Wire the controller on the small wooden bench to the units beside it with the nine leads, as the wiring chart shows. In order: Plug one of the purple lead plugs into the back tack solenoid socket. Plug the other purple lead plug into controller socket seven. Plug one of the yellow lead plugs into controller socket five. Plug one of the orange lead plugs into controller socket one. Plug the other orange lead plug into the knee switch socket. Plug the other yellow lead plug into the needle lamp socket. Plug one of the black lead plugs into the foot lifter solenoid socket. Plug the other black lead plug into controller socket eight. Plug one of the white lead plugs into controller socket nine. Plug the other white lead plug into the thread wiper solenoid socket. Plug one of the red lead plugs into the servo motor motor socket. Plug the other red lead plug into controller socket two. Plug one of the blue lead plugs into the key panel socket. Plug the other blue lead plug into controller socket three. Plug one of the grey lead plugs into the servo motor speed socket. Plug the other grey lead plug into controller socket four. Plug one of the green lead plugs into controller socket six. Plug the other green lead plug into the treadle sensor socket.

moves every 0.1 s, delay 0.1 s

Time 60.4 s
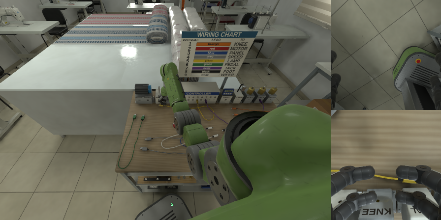C549 R501658402500600500400500500024t519480631i518520631m482520631r482480631e520608328 L358668228500600499561501579126t518574647i518426647m482426647r482574647e431627220 E470550

R481509500
R492509499
R499506499
R501502499
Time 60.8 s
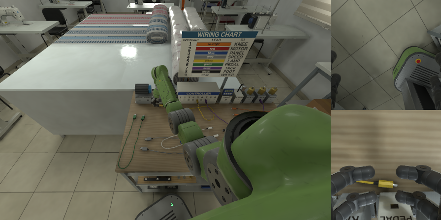C549 R491662402500600500400500499024t519480631i518520631m482520631r482480631e516608329 L358668228500600499561500579126t518574647i518426647m482426647r482574647e432627220 E470550

hold
hold
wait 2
R502499499
hold
